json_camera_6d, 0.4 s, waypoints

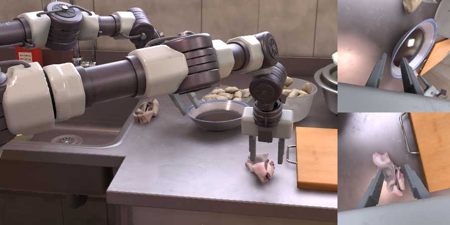R 233 111 1339, 9 78 62, 97 8 -25, 53. L 67 -5 1607, 53 84 7, 73 -42 -53, 36. Camera 627, -2 -93 -37
{"right": {"position": [0.233, 0.111, 1.339], "rotation": [0.242, -0.625, 0.742, 0.966, 0.081, -0.246], "gripper": 0.053}, "left": {"position": [0.067, -0.005, 1.607], "rotation": [0.419, -0.340, 0.842, 0.734, -0.419, -0.535], "gripper": 0.036}}

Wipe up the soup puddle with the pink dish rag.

{"right": {"position": [0.221, 0.065, 1.310], "rotation": [0.241, -0.626, 0.742, 0.966, 0.081, -0.246], "gripper": 0.104}, "left": {"position": [0.042, -0.054, 1.599], "rotation": [0.419, -0.338, 0.843, 0.734, -0.420, -0.534], "gripper": 0.078}}
